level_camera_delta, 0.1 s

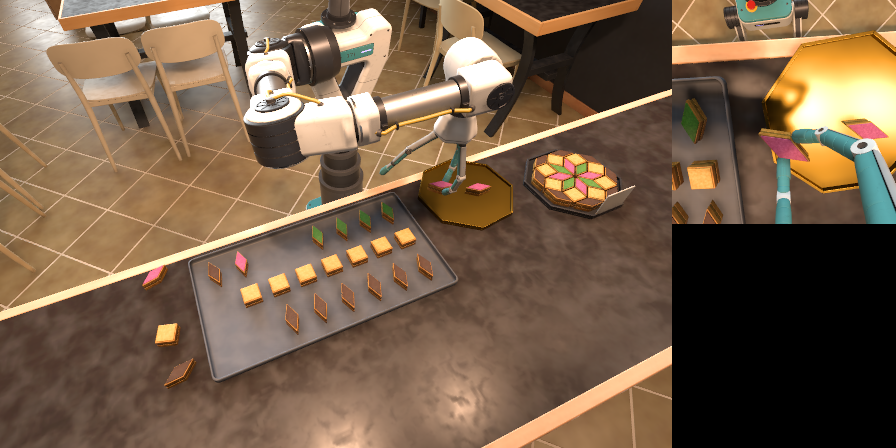R 224 646 655, -1 100 0, 98 1 -18, 102, tips 0 -138 177, 15 8 202, -16 9 202. Base. Camera 721, -3 77 64, 100 4 0

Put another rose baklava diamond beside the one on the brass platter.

R574504529500479499485t500501500i497499498m504499499 B500500500
